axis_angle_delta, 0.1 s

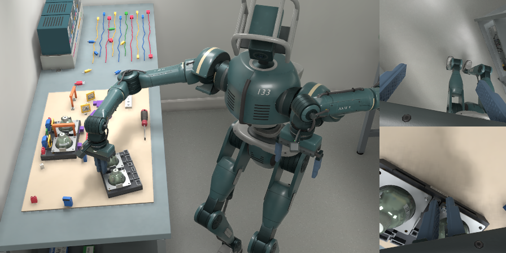R 526 -372 49, 0 0 -100, 21 -98 0, 12. L 365 316 323, 0 0 -100, 0 -100 0, 110. Base. Camera 1443 740 1339, -63 -48 -61, -60 80 -1

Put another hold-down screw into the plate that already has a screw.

right position: -0.3 -0.1 0.1; rotation: 0.89 0.40 0.23 0.1
left position: 0.0 0.0 0.0
base: 0.0 0.0 0.0
